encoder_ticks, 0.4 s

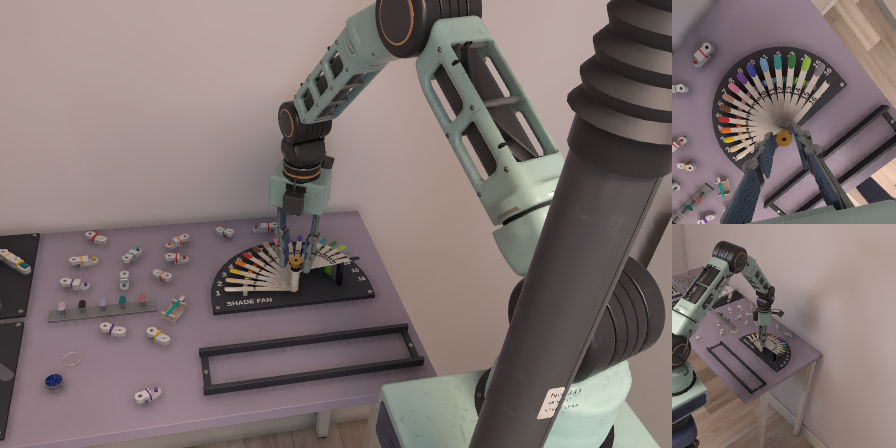R joints -16 52 1 88 -1 39 46, 562 155 875, 0 0 -100, -48 -88 0, 33. Torso joints 437. Base. Camera -345 382 1626, 77 -25 -58, -25 -96 9
1869,2645,2057,3051,2036,2497,2568,33,437,0,0,2048

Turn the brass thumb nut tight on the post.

1968,2653,2199,3055,1863,2504,2069,33,437,0,0,2048
